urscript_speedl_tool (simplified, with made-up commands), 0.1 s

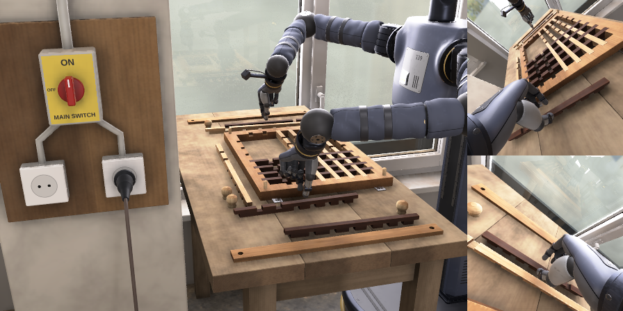R 100 542 1750, 0 100 0, -19 0 98, 10, tips 15 29 124, 15 65 126, 6 43 74, -10 40 66, -21 39 59. L 158 535 1125, 0 100 1, 25 1 -97, 10, tips 15 -29 124, 15 -65 126, 6 -43 74, -10 -41 66, -22 -39 59. Base. Camera 587, -1 37 93, 100 2 0

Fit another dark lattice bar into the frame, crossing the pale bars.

right: speedl(in_tool([0.000, 0.000, 0.000, 0.00, 0.00, 0.00]), a=5)
right: rq_move(228)
right: set_thumb([0.000, 0.000, 0.000])
right: set_index([0.000, 0.000, 0.000])
right: set_middle([0.000, 0.000, 0.000])
right: set_ring([0.000, 0.000, 0.000])
right: set_little([0.000, 0.000, 0.000])
left: speedl(in_tool([-0.004, 0.005, 0.013, 0.00, 0.00, 0.00]), a=5)
left: rq_move(228)
left: set_thumb([0.000, 0.000, 0.000])
left: set_index([0.000, 0.000, 0.000])
left: set_middle([0.000, 0.000, 0.000])
left: set_ring([0.000, 0.000, 0.000])
left: set_little([0.000, 0.000, 0.000])
set_base([0.000, 0.000, 0.00])
